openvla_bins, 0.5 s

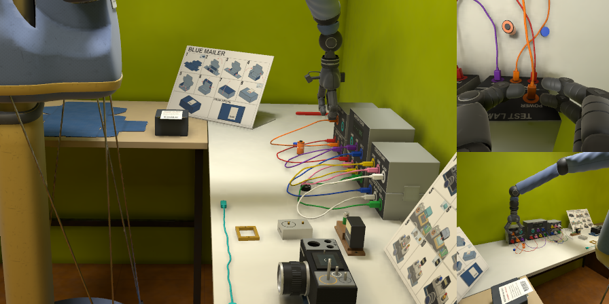R 345 -122 2093, 4 92 38, -5 -38 92, 25, tips 0 -25 158, 15 23 160, -15 23 159. Base. Camera 640, 3 -95 -31

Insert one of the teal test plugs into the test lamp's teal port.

52 115 80 127 99 118 42 128 128 128 128 128 128 128 128 128 128 128 128
